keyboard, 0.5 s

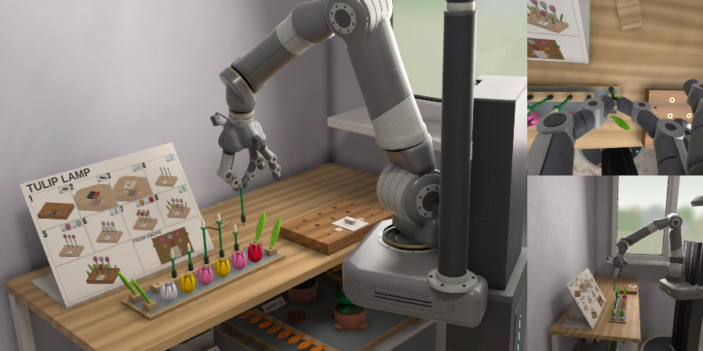R -93 617 1733, -8 97 24, 75 -10 66, 2, tips 0 -14 175, 30 96 176, 0 11 177, -30 95 176. Base. Camera 1608, -2 33 94, 100 6 0

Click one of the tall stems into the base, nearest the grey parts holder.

> d97 r4 w62 l1 x2
